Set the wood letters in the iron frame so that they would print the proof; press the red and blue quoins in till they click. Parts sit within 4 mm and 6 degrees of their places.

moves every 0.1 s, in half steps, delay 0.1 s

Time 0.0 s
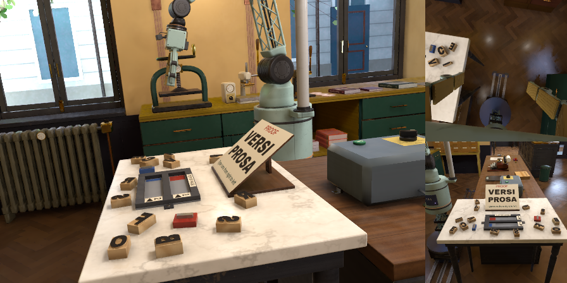C514 R445528648477597492479503598176e543362682

hold
B501500502
B502500509
B505500518
B508500527
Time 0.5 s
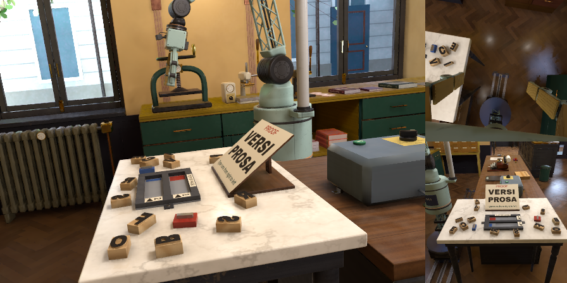C514 R445528645477597491477503597176e543362682

B511500536
B513499544
B515498552
B517498559
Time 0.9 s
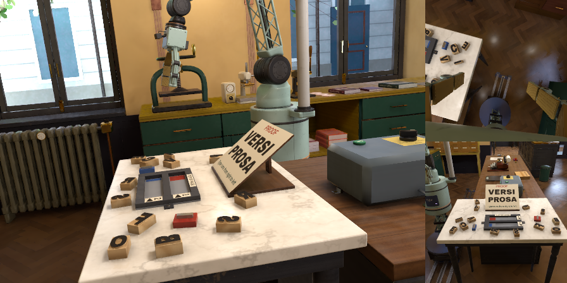C514 R447528629478597489466503594176e540362677

B520497565
B522496570
B523494574
B523492578
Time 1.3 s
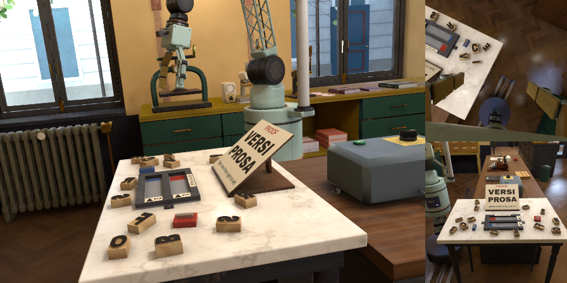C514 R453528603480597486448502585176e535362669

B524491581
B524489582
B524487582
B523486582
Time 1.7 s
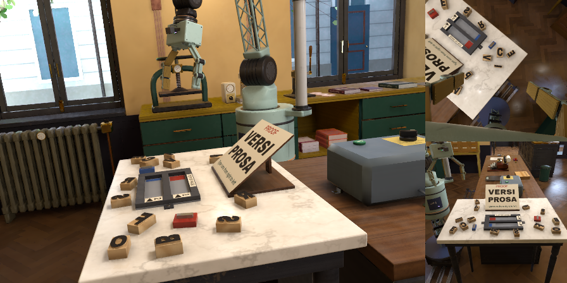C514 R467528577484597482429502570176e531362660

B521485581
B519485578
B517485574
B515485569
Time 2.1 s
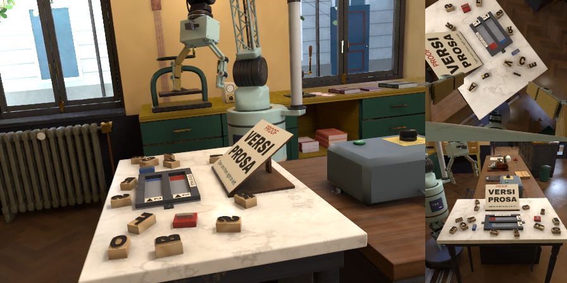C514 R485528557489597478414502551176e527362653

B513486564
B511486558
B508488551
B507490543
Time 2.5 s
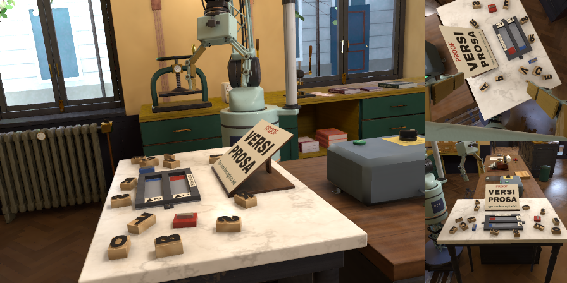C514 R503528547493597477406502535176e526362648

B505492535
B503493527
B502496517
B502498508
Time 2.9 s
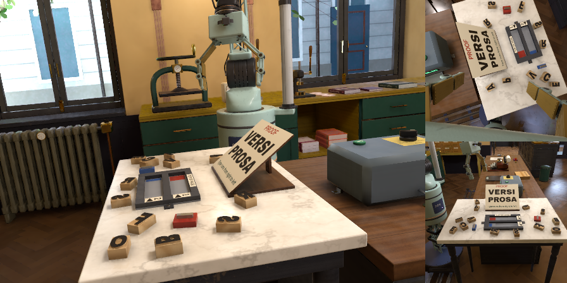C514 R512528544496597476403502525176e526362647

hold
hold
hold
hold
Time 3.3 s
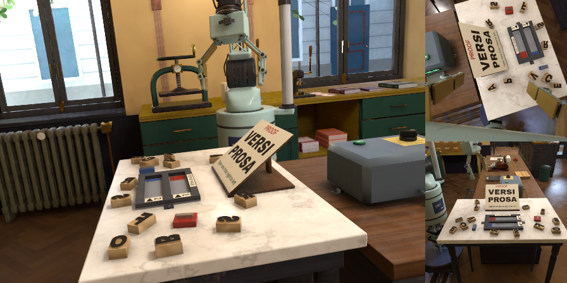C514 R513528544497597476403503524176e526362647

hold
R485510499502504505460
R469520500502508510460
R454530502501510516460
R446532505501510521460
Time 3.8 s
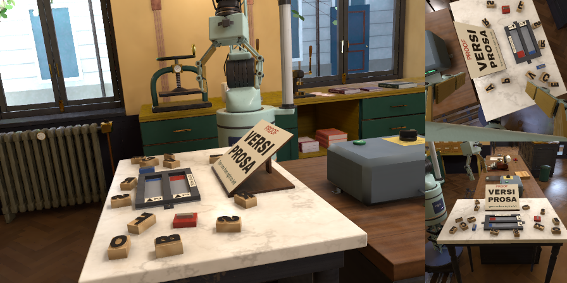C514 R509531544492597477404499528158e525363643

R446534501498512521460
R446534501497512521460
R449532504496512518460
R448532502493512514460
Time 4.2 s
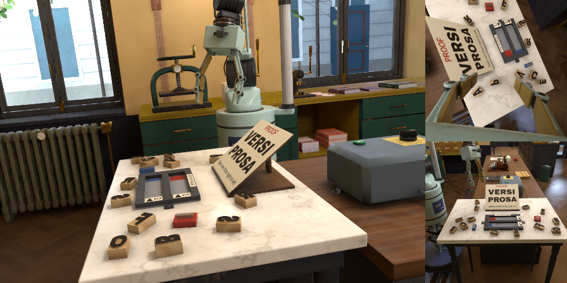C514 R498538544479595477407488535107e525364636

R448532502492512512500
R447532503491512509500
R447532503492514507500
R445534504491514505500
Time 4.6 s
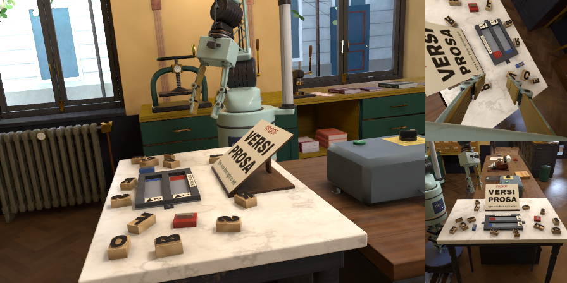C514 R487545545470592475412483543067e522367628

R445536503491514500500
R445536504490516497500
R444536502491518496500
R443540503492518494500
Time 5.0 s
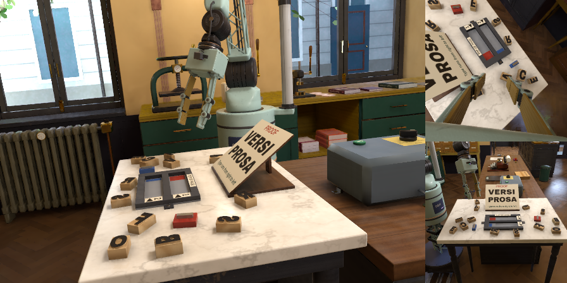C514 R475553545468591472417487554067e515370620

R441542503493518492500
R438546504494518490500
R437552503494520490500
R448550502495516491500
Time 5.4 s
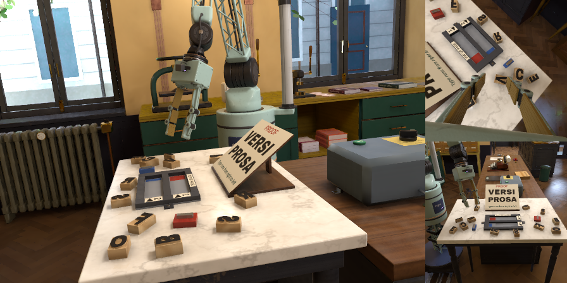C514 R461563546472592472425497566067e500377609

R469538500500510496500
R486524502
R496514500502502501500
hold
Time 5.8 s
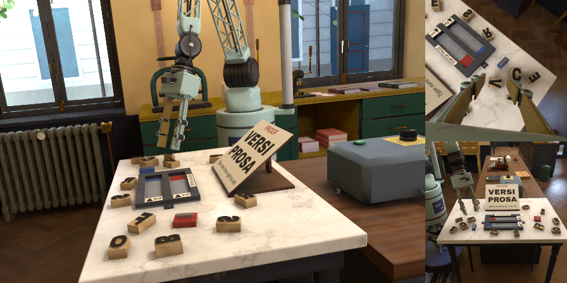C514 R455571546473593473429500571067e494381604

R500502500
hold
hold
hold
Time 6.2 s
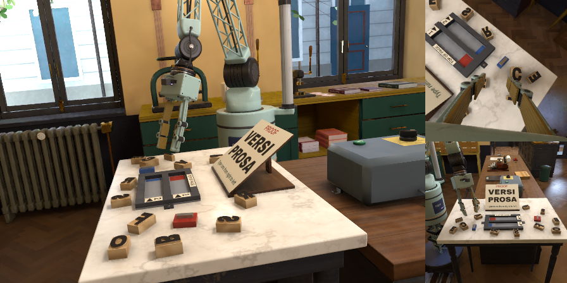C514 R455572546473593474430500571067e494382603

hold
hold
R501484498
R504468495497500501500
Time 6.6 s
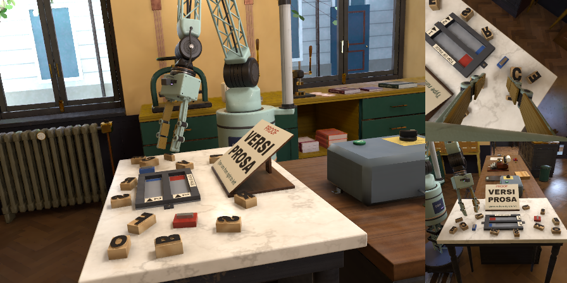C514 R455572546473593474430500571067e494382603

R523456484494498504500
R541460471491498509500
R548490465489498513500
R543522465489498513500
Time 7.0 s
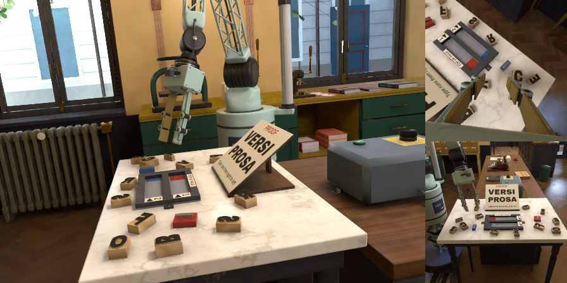C514 R459564543470591470429500571067e501377608

R533536469492498507500
R522534482494498504500
R509526495
R503518499
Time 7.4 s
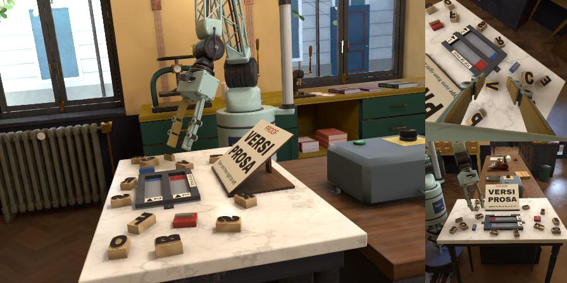C514 R466570537464586464429499570067e505383595

hold
hold
hold
R501504498
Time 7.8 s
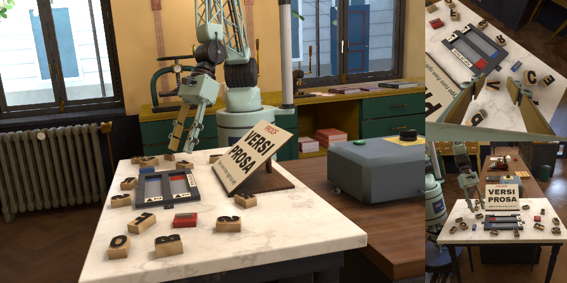C514 R467572537465586464428500570067e504384595

R504516497
R504530495
R504536495
R504538497
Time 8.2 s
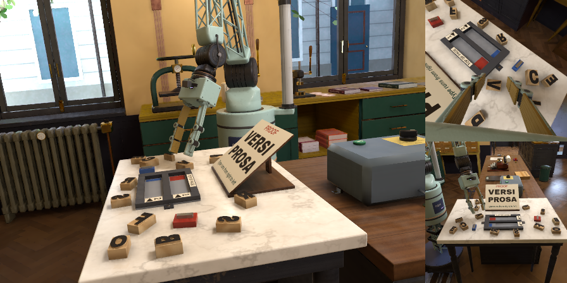C514 R467576536465586464428500570067e503388589

R503530499
R502522501
R500510500
hold
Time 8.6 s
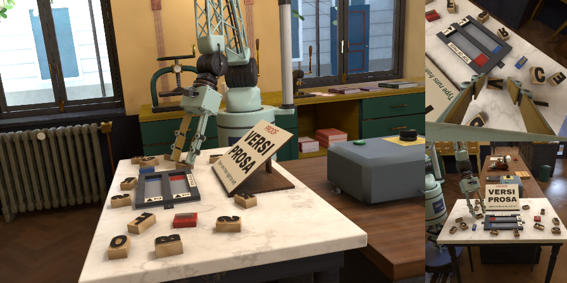C514 R468581536465586464428500570067e502392584

hold
R502500501501500498478
hold
hold
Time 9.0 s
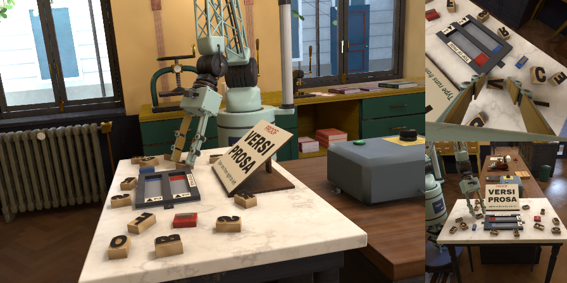C514 R468582536465587464428500570067e502392583

hold
hold
hold
hold
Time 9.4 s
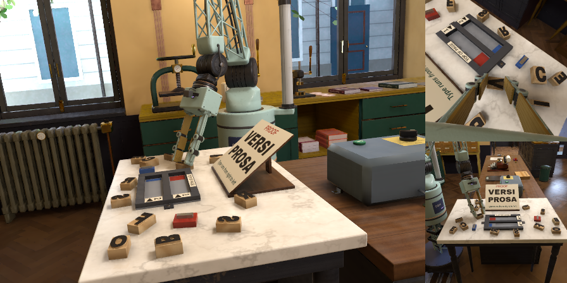C514 R468582536466587464428500570051e502392583

hold
R500478496499504502500
R498460490499506502500
R502456483502512501500
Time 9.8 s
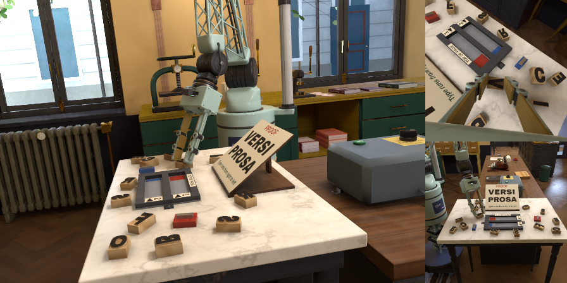C514 R468579536464586464430500571050e503391585

R502466477502520501500
R506474474502524501500
R505478476501524503500
R504482473501524503500
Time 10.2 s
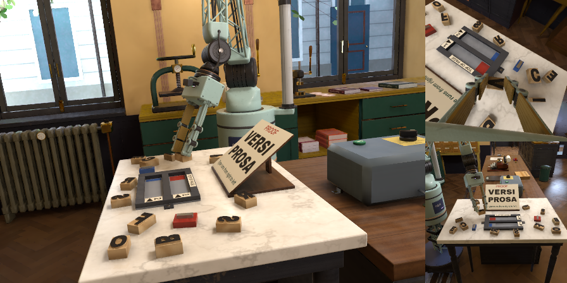C514 R468571530459587472442499582050e511386590

R504486473501526503500
R503486475502528501500
R502488472502528501500
R503488470502530501500
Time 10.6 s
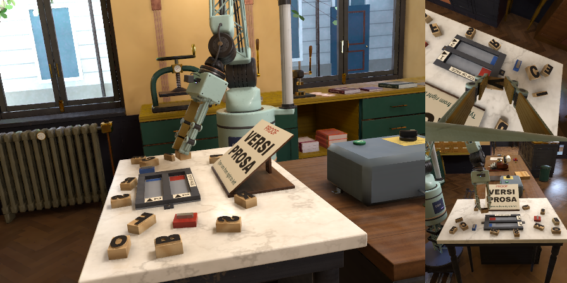C514 R469569525454587481457498590050e515387588

R503490466501534503500
R504490464501536503500
R502492463502538501500
R501494465502538501500
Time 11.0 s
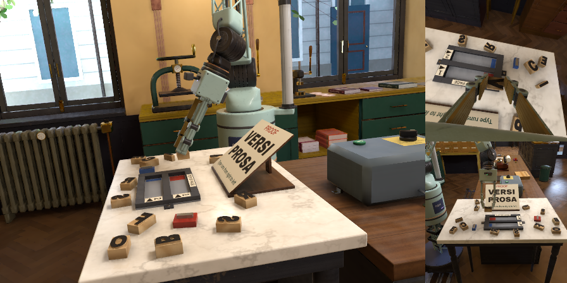C514 R470566518450587495482496598050e518390582

R502496463502538501500
R502496463502538501500
R500496462502536501500
R500498462502536501500
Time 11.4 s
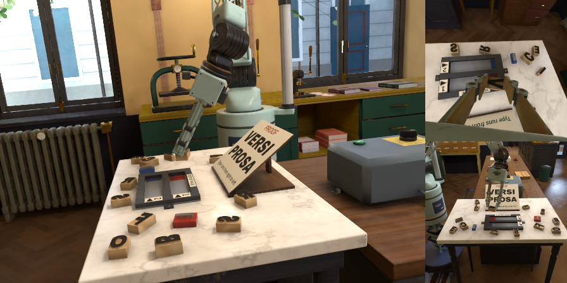C514 R471565510451587511512493599050e519397573

R500498464502536501500
R500498464500538500500
R498500463500538500500
R498502463502536501500
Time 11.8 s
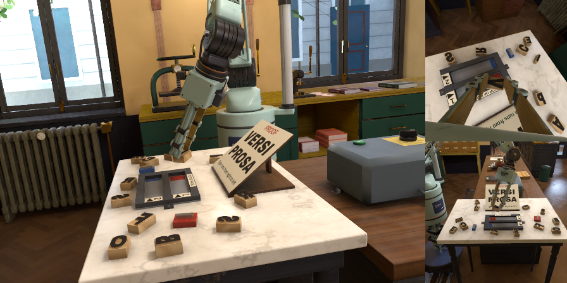C514 R471564502457587526539492592050e517406564

R498504463502536501500
R499504466502536501500
R497504465500538500500
R496504462501538498500
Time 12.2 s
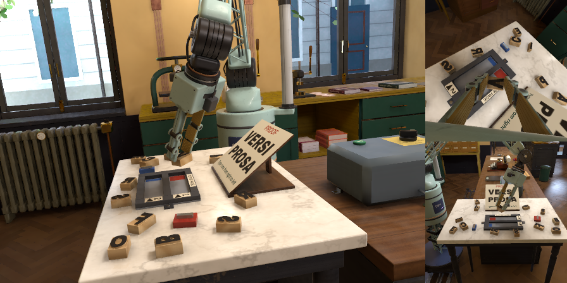C514 R471565494466586538563490577050e513417554

R497504465501538498500
R497508465501538498500
R497508465501538498500
R495510464501536498500
